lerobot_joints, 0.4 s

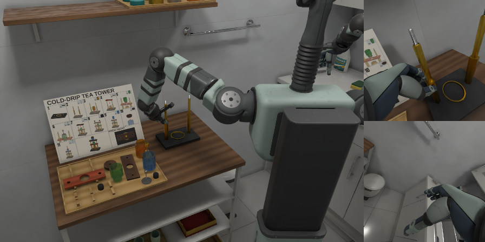R joints 163 52 57 126 75 -16 -20, 418 -235 428, 0 0 -100, 100 0 0, 81, tips 13 -10 103, 18 89 104, 3 90 105, -11 90 102. L joints 128 47 -32 99 -42 9 -13, 462 459 124, 24 -46 -86, -88 -48 0, 11, tips 20 -25 105, 20 -53 106, 5 -45 102, -8 -35 48. Torso joints 758. Base. Camera -768 360 879, 85 1 -52, 1 -100 0
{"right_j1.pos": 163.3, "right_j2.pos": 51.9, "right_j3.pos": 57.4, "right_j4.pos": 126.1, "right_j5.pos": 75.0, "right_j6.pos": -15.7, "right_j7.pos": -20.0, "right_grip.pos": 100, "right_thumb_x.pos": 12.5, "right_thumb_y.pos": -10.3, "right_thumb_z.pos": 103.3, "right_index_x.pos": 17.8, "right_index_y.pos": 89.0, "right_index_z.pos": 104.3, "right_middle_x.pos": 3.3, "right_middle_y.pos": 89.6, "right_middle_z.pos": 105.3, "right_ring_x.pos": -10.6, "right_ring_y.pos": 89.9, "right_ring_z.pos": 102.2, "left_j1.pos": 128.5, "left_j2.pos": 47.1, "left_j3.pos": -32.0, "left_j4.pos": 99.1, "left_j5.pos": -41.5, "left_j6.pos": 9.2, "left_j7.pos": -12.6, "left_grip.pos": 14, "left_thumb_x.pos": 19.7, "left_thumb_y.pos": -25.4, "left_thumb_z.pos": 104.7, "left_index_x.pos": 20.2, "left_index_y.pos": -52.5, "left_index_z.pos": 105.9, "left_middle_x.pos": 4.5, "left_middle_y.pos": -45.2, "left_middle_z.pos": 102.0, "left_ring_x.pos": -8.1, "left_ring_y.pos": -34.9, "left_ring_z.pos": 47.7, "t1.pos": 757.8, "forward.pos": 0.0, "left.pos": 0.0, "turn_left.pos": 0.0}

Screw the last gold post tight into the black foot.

{"right_j1.pos": 163.4, "right_j2.pos": 52.2, "right_j3.pos": 57.3, "right_j4.pos": 126.1, "right_j5.pos": 75.0, "right_j6.pos": -15.7, "right_j7.pos": -20.2, "right_grip.pos": 100, "right_thumb_x.pos": 12.5, "right_thumb_y.pos": -10.3, "right_thumb_z.pos": 103.3, "right_index_x.pos": 17.8, "right_index_y.pos": 89.0, "right_index_z.pos": 104.3, "right_middle_x.pos": 3.3, "right_middle_y.pos": 89.6, "right_middle_z.pos": 105.3, "right_ring_x.pos": -10.6, "right_ring_y.pos": 89.9, "right_ring_z.pos": 102.2, "left_j1.pos": 127.0, "left_j2.pos": 47.9, "left_j3.pos": -31.9, "left_j4.pos": 94.7, "left_j5.pos": -45.2, "left_j6.pos": 2.3, "left_j7.pos": -15.6, "left_grip.pos": 0, "left_thumb_x.pos": 13.3, "left_thumb_y.pos": -46.1, "left_thumb_z.pos": 97.0, "left_index_x.pos": 17.7, "left_index_y.pos": -36.4, "left_index_z.pos": 99.9, "left_middle_x.pos": 4.5, "left_middle_y.pos": -42.9, "left_middle_z.pos": 100.9, "left_ring_x.pos": -8.2, "left_ring_y.pos": -36.3, "left_ring_z.pos": 46.3, "t1.pos": 757.9, "forward.pos": 0.0, "left.pos": -0.1, "turn_left.pos": 0.0}
